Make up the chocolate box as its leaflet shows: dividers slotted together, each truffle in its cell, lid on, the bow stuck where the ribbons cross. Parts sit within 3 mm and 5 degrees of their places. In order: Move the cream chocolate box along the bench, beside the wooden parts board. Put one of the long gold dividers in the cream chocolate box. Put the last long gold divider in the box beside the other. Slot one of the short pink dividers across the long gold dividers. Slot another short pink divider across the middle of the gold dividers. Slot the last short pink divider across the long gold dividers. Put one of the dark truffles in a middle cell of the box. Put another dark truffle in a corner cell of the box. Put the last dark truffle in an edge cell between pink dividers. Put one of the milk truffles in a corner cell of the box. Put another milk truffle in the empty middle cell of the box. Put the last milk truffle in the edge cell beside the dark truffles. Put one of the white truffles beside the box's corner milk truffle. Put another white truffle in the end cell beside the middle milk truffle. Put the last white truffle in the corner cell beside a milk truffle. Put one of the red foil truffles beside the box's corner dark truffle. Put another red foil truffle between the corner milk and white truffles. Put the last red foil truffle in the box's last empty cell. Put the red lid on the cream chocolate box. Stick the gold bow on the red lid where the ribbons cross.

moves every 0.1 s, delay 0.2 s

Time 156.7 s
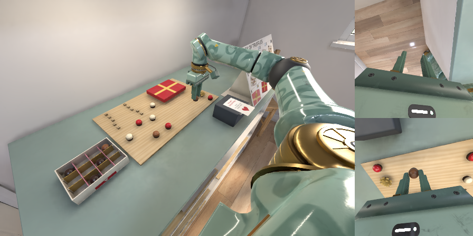C541 R516592388500600501435501424025e573542344 L366592251500600500595500532038e378553182 E454542

R454500458
R453500458
R454500458
R455500458
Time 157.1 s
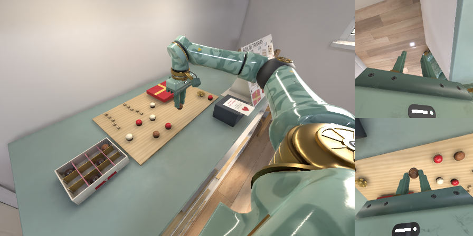C541 R495591371500600501436501424025e562544348 L366592251500600500595500532038e378553182 E454542

R455500458
R455499458
R455499459
R455499459
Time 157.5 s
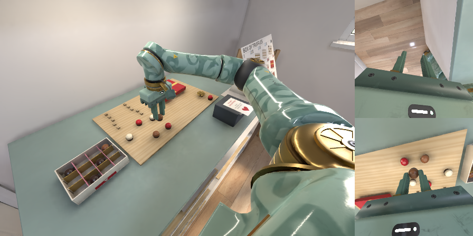C541 R475591353500600500435501424025e544545351 L366592251500600500595500532038e378553182 E454542

R455499458
R455499459
R455500459
R455501459
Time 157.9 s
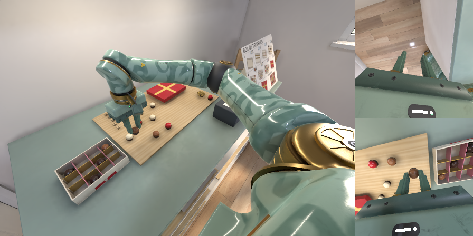C541 R454591335500600500436500424025e522546349 L366592251500600500595500532038e379553182 E454542

R455501459
R460504463
R467509469
R477512479
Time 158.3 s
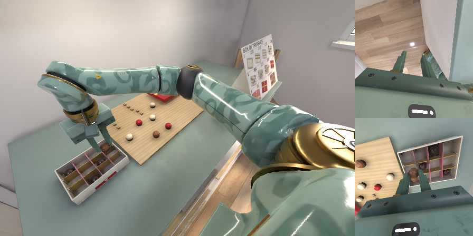C541 R434592317501600500436501424025e500546339 L366592251500600500595500532038e379553182 E454542

R489513490
R496510497499500500500
R500504500
hold
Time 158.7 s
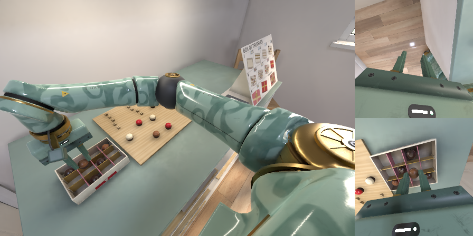C541 R426597310500600500436500424025e493549334 L366592251500600500595500532038e379553182 E454542

hold
hold
R500500500
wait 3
R500504500
